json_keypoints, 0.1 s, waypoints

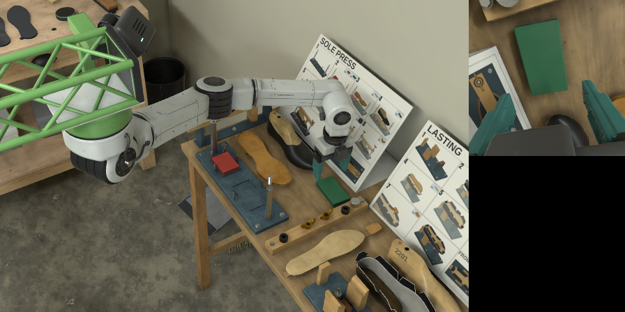R 950 -23 73, 0 0 -100, -100 9 0, 78. Base. Camera 112 -933 1302, 36 62 -70, 87 -50 0
{"arm": {"points": [949.9, -23.2, 193.3, 999.0, -27.5, 73.4, 901.3, -19.1, 73.2]}, "base": [0.0, 0.0, 0.000]}

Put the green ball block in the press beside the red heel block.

{"arm": {"points": [950.0, -24.0, 173.3, 999.0, -27.5, 53.4, 901.3, -19.1, 53.3]}, "base": [0.2, 0.0, 0.000]}
